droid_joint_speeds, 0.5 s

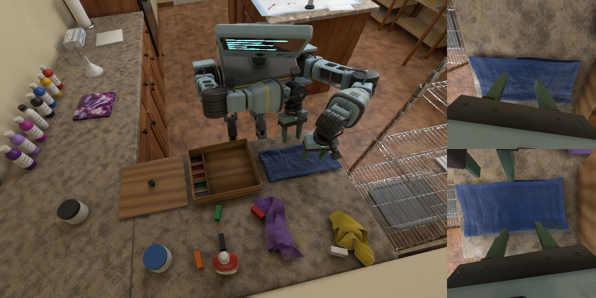R joints 144 4 -93 101 92 -87 88, 450 65 1014, 36 0 -93, 15 -99 6, 56. L joints 137 23 -93 81 104 -96 48, 565 110 1015, 1 0 -100, -18 -98 -1, 56. Torso joints 364. Base. Camera 963 -300 1763, -57 7 -82, 19 98 -5

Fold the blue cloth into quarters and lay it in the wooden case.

[-0.01, -0.14, 0.00, -0.16, -0.02, -0.01, 0.29, 0.49, -0.01, -0.12, 0.00, -0.12, 0.03, -0.01, 0.32, 0.49, 0.000, 0.000, 0.000, 0.000]
